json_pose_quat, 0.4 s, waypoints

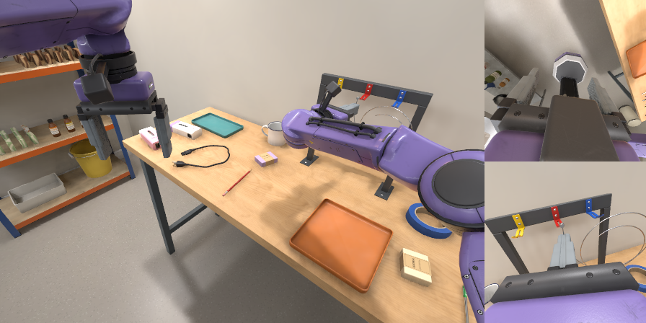R 745 -351 284, 52 -86 0, -86 -52 2, 0. L 498 155 328, 0 0 -100, 0 -100 0, 94. Camera 138 -6 546, 82 -5 -57, -6 -100 0
{"right": {"position": [0.745, -0.351, 0.284], "rotation": [0.354, 0.619, -0.341, 0.613], "gripper": 0.000}, "left": {"position": [0.498, 0.155, 0.328], "rotation": [0.000, -1.000, 0.000, 0.000], "gripper": 0.094}}

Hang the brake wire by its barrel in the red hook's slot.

{"right": {"position": [0.756, -0.363, 0.284]}, "left": {"position": [0.498, 0.154, 0.328]}}
